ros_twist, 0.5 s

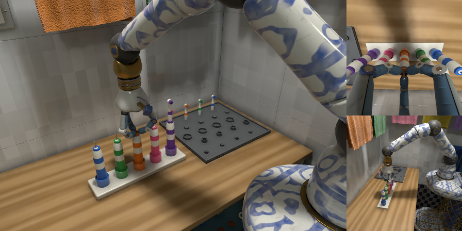R 538 215 144, -1 -1 -100, 50 87 -1, 13, tips 0 -15 132, 13 7 132, -13 7 132. Base. Camera -53 477 567, 72 -48 -50, -56 -83 -2

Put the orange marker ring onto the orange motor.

twist: {linear: {x: 0.001, y: 0.000, z: -0.004}, angular: {x: 0.00, y: 0.00, z: 0.00}}
gripper: {position: 0.000}
thumb: {thumb_x: 0.000, thumb_y: -0.011, thumb_z: 0.009}
index: {index_x: 0.015, index_y: 0.008, index_z: 0.013}
middle: {middle_x: -0.015, middle_y: 0.010, middle_z: 0.012}
cmd_vel: {linear: {x: 0.000, y: 0.000}, angular: {z: 0.000}}
